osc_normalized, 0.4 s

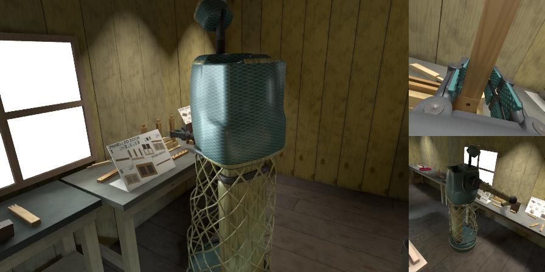R 867 -118 134, 93 38 0, 38 -93 0, 40. Base. Camera -1017 829 738, 79 -53 -29, -57 -82 -4

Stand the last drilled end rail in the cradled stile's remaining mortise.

[0.007, 0.001, 0.042, 0.003, -0.018, -0.002, 0.47, 0.000, 0.000, 0.000]
